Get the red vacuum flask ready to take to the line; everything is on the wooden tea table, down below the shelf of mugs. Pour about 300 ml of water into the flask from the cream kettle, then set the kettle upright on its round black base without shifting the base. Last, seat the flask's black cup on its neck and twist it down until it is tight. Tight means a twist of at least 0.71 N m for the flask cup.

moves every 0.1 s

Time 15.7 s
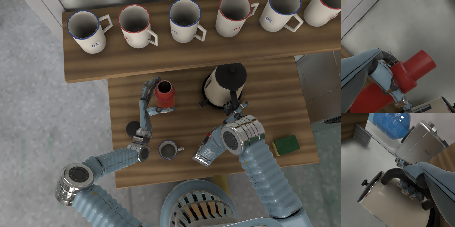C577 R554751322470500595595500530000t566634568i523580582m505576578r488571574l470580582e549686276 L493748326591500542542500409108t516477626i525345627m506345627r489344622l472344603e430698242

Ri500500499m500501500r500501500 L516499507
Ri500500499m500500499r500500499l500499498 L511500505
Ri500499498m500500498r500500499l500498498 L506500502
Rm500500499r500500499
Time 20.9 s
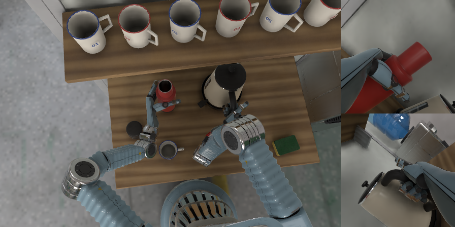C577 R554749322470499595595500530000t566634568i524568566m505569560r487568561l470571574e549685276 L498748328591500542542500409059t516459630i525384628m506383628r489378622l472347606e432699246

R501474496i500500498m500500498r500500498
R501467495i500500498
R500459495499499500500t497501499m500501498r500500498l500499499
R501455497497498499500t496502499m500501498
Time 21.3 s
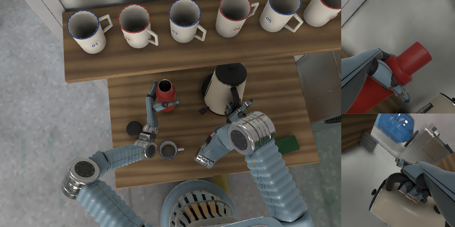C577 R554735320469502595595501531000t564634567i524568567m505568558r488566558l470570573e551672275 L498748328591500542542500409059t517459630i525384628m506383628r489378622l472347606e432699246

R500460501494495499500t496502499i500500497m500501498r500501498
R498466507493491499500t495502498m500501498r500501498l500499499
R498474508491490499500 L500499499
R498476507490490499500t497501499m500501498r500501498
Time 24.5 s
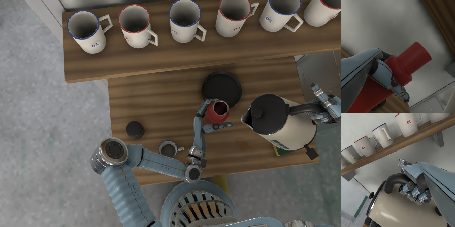C577 R586680291411543482487513598000t556637564i523564562m506565554r487563552l470569566e661690200 L544733303594500533533500406059t516458630i525383628m506382628r489378623l472347606e452701261

R500496499
L499499499
hold
Rl500500499 L498499498
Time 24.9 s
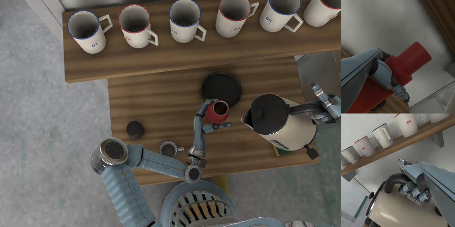C577 R586680291411543482486513598000t556637564i523564562m506565554r487563551l470569565e661690200 L544733303594500533533500406059t516458630i525383628m506382628r489378623l472347606e452701261

hold
hold
hold
Rt501496502m500501498
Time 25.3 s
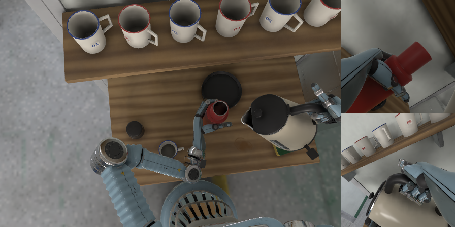C577 R586680291411543482486513598000t556637564i523564562m506565554r487563551l470569565e661690200 L544733303594500533533500406059t516458630i525383628m506382628r489378623l472347606e452701261

hold
Rt501496502
Rt504494504
Rt506494505
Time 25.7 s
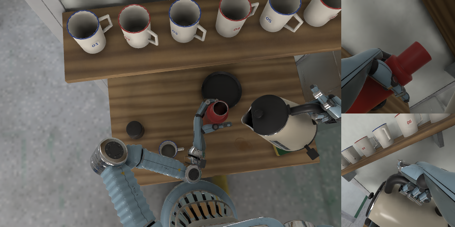C577 R586680291411543482486513598000t559631568i523564562m506564553r487562551l470569565e661690200 L544733303594500533533500406059t516458630i525383628m506382628r489378623l472347606e452701261

Rt505495505
Rt502497504
Rt500498503
Rt499499503
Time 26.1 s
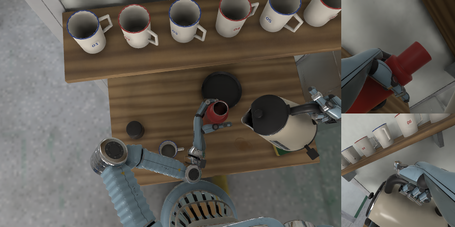C577 R586680291411543482486513598000t562627573i523564562m506564553r487562551l470569565e661690200 L544733303594500533533500406059t516458630i525383628m506382628r489378623l472347606e452701261

Rt499499503
hold
hold
Rt498500503
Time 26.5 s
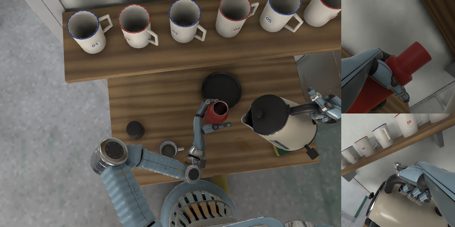C577 R586680291411543482486513598000t561626576i523564562m506564553r487562551l470569565e661690200 L544733303594500533533500406059t516458630i525383628m506382628r489378623l472347606e452701261

Rt497501502
Rt495503500
Rt495504498
hold
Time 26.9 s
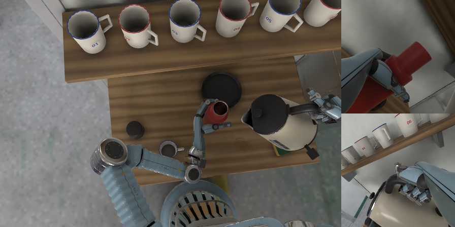C577 R586680291411543482486513598000t559627577i523564562m505565553r487562551l470569565e661690200 L544733303594500533533500406059t516458630i525383628m506382628r489378623l472347606e452701261

Rt497503499
Rt499501500
hold
hold
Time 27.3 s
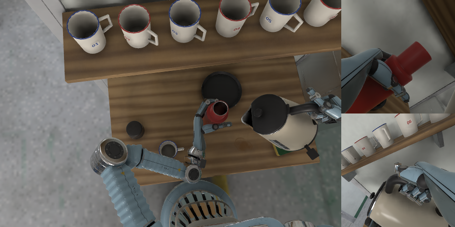C577 R586680291411543482486513598000t559628578i523564563m505565553r487562551l470569565e661690200 L544733303594500533533500406059t516458630i525383628m506382628r489378623l472347606e452701261

R486492506502500492500 L499498498
R472488513505501485500
R465487515505501482500 L498499498
R466488512504501482500 L499499496500500501500
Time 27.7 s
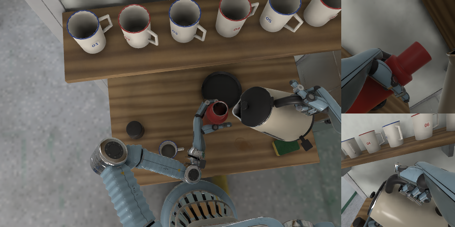C577 R575677297422561485489510599000t559628578i523564563m505565553r487562551l470569565e660677209 L544733303594501533533500406059t516459630i525383628m506382628r489378623l472347606e452701261

R469487506503500482500
R472486502501500482500 L500498496500500501500
R479486500500501484500
R487488499500501488500 L499499497
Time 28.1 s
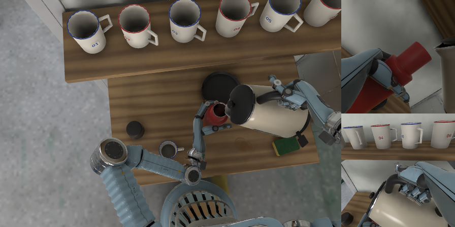C577 R565674298436575486492511599000t559628578i523564562m505565553r487562551l470568565e655662222 L544732302594501533533500406059t516459630i525384628m506382628r489378623l472347606e452701261

R495491499500500493500
hold
R501496499
hold
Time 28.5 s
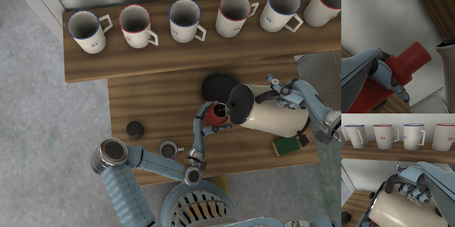C577 R564673299439578486492512599000t559628578i523564562m505565553r487562551l470568565e653659224 L544733302594502533533500406059t516459630i525384628m506382628r489378623l472347606e452701261

hold
hold
hold
hold
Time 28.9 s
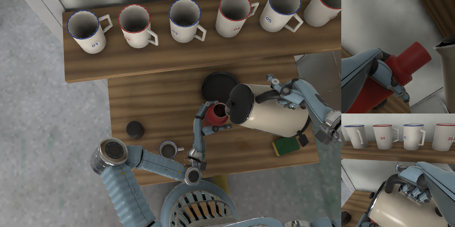C577 R564673299439578486492512599000t559628578i523564562m505565553r487562551l470568565e653659224 L544733302594502533533500406059t516459630i525384628m506382628r489378623l472347606e452701261

hold
hold
hold
hold
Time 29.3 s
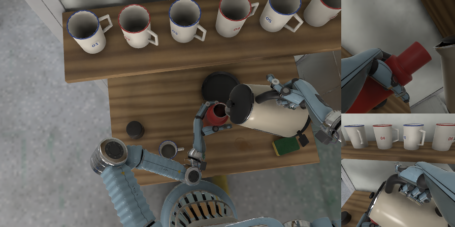C577 R564673299439578486492512599000t559628578i523564562m505565553r487562551l470568565e653659224 L544733302594502533533500406059t516459630i525384628m506382628r489378623l472347606e452701261

hold
hold
hold
hold
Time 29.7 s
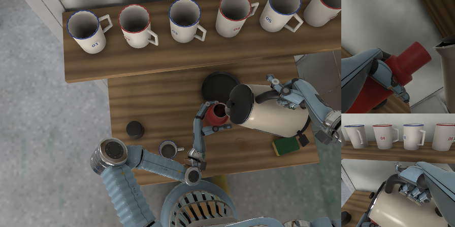C577 R564673299439578486492512599000t559628578i523564562m505565553r487562551l470568565e653659224 L544733302594502533533500406059t516459630i525384628m506382628r489378623l472347606e452701261

hold
hold
hold
hold
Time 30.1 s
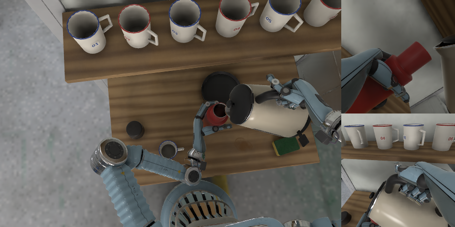C577 R564673299439578486492512599000t559628578i523564562m505565553r487562551l470568565e653659224 L544733302594502533533500406059t516459630i525384628m506382628r489378623l472347606e452701261

hold
R498494499501500495500
R495493499501500493500
R494492499500500492500
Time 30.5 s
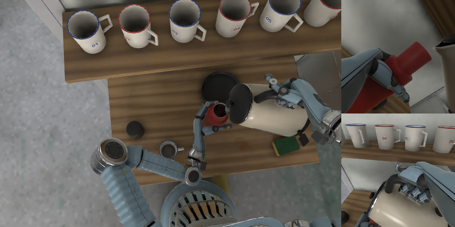C577 R563673299441580486492511599000t559628578i523564562m505565553r487562551l470568565e652658226 L544733302594502533533500406059t516459630i525384628m506382628r489378623l472347606e452701261

R494492499500500492500
R494492499501500492500
R493492499500500491500
R493492499500500491500e488482507
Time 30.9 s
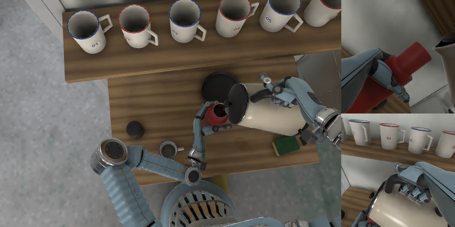C577 R560671299449585486494512599000t559628578i523564562m505565553r487562551l470568565e649653229 L544733302594502533533500406059t516459630i525384628m506382628r489378623l472347606e452701261

R493492499500500492500
hold
R499495498
hold
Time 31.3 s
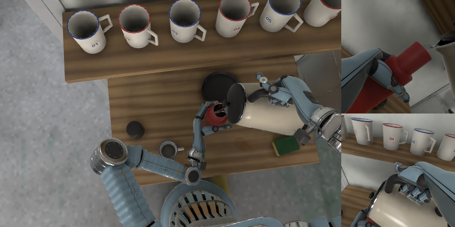C577 R559670299452587486494512599000t559628578i523564562m505565553r487562551l470568565e646649230 L544733302594502533533500406059t516459630i525384628m506382628r489378623l472347606e452701261

hold
hold
hold
R501496499
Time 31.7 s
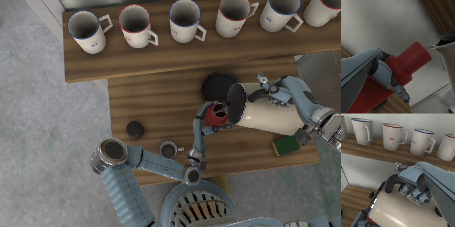C577 R559670299452587486494512599000t559628578i523564562m505565553r487562551l470568565e646649230 L544733302594502533533500406059t516459630i525384628m506382628r489378623l472347606e452701261

hold
hold
hold
hold
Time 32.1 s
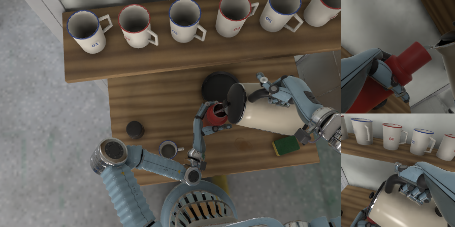C577 R559670299452587486494512599000t559628578i523564562m505565553r487562551l470568565e646649230 L544733302594502533533500406059t516459630i525384628m506382628r489378623l472347606e452701261

hold
Lt501489500i498515497m500509498l501501500
hold
Lr501504500l500501501
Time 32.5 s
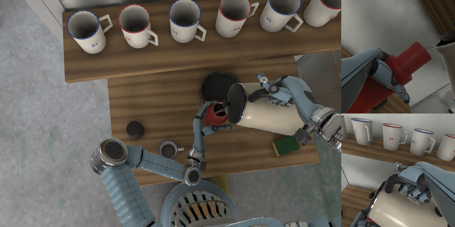C577 R559670299452587486494512599000t559628578i523564562m505565553r487562551l470568565e646649230 L544733302594502533533500406062t516461630i524383628m506382628r489378623l473348606e452701261

hold
hold
R499495499500500496500
R498495499500500495500
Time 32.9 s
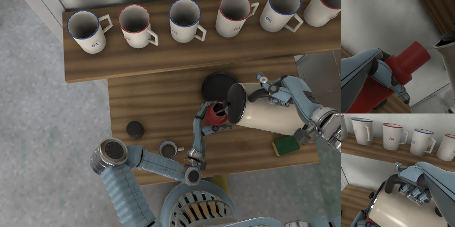C577 R559670299453587486494512599000t559628578i523564562m505565553r487562551l470568565e646649231 L544733302594502533533500406062t517461629i524383628m506382628r489378623l473348607e452701261

R498495499500500495500
R498495499500500495500
hold
R499495499500499495500
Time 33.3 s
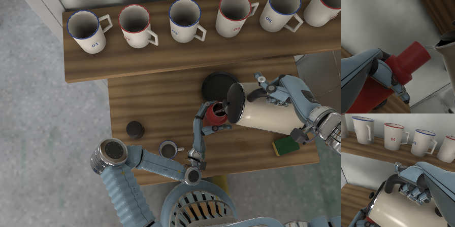C577 R558670299455588486494513599000t559628578i523564562m505565553r487562551l470568565e645648231 L544733302594501533533500406062t517461629i524383628m506382628r489378623l473348607e452701261

R498495499
R498495498500500496500
hold
R500496499500500496500
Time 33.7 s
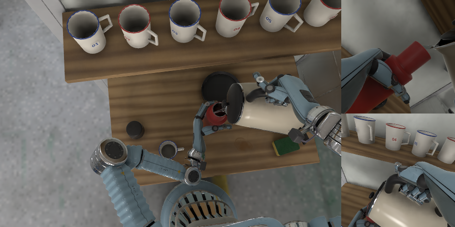C577 R557669299457589486494513599000t559628578i523564562m505565553r487562551l470568565e644647232 L544733302594501533533500406062t517461629i524383628m506382628r489378623l473348607e452701261

R501496499
hold
hold
hold
